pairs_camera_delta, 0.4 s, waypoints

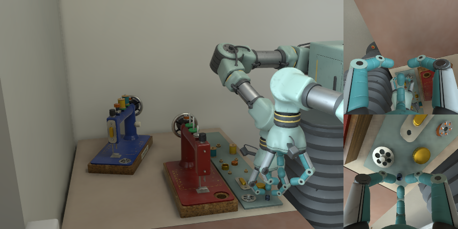R 295 240 1159, 4 96 29, 96 -12 25, 22, tips 0 -19 132, 17 9 132, -17 10 133. L 274 165 930, 3 96 29, -91 14 -38, 33, tips 0 24 133, 21 -12 132, -21 -12 132. Base. Camera 600, -3 -96 -29

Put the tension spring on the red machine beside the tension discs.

R: position x=+0 y=+13 z=+3 rotation rx=+0.1 ry=-0.2 rz=+0.7 grip=+1 thumb thumb_x=+0 thumb_y=+0 thumb_z=+1 index index_x=+0 index_y=+0 index_z=+0 middle middle_x=+0 middle_y=+0 middle_z=+0 | L: position x=+0 y=+0 z=+0 rotation rx=+0.1 ry=+0.0 rz=+0.0 grip=+1 thumb thumb_x=+0 thumb_y=+0 thumb_z=+0 index index_x=+0 index_y=+0 index_z=+0 middle middle_x=+0 middle_y=+0 middle_z=+0 | base forward=+0 left=+0 turn_left=+0.0
